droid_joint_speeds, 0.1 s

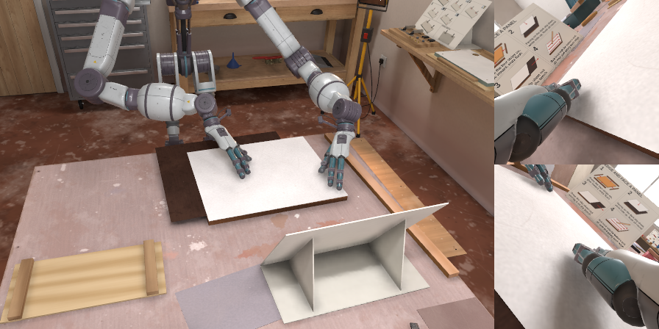R joints 57 27 -77 103 -1 -66 60, 638 61 740, 22 -5 -97, 92 34 19, 35, tips 72 128 92, 38 178 119, 6 190 125. L joints 36 36 -9 75 60 -48 -41, 777 453 742, 22 2 -98, -86 48 -18, 35, tips 72 -128 92, 37 -178 119, 6 -190 125. Torso joints 512. Base. Camera 1921 -186 1678, -79 20 -57, 23 97 2

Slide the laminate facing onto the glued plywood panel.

[0.01, 0.00, 0.01, -0.01, 0.02, 0.00, -0.01, 0.83, 0.000, 0.000, 0.000, 0.000, 0.000, 0.000, 0.000, 0.000, 0.000, 0.03, -0.01, 0.00, -0.03, -0.01, 0.00, 0.02, 0.83, 0.000, 0.000, 0.000, 0.000, 0.000, 0.000, 0.000, 0.000, 0.000, 0.000, 0.000, 0.000, 0.00]
